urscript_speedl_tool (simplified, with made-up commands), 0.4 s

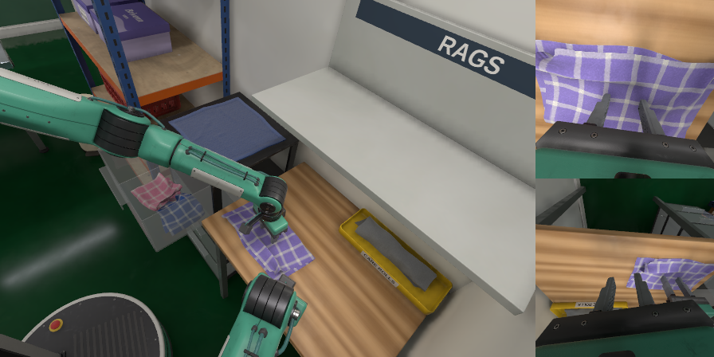R 97 661 212, 24 91 35, -83 0 56, 32. L 74 756 431, 6 100 5, -56 -1 83, 48. Base. Camera 1575, 7 76 65, 100 -9 0

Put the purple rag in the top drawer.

right: speedl(in_tool([0.000, 0.000, -0.001, 0.00, 0.00, 0.00]), a=5)
right: rq_move(181)
left: speedl(in_tool([0.003, 0.002, 0.020, 0.01, 0.01, 0.00]), a=5)
left: rq_move(150)
set_base([0.000, 0.000, 0.000])
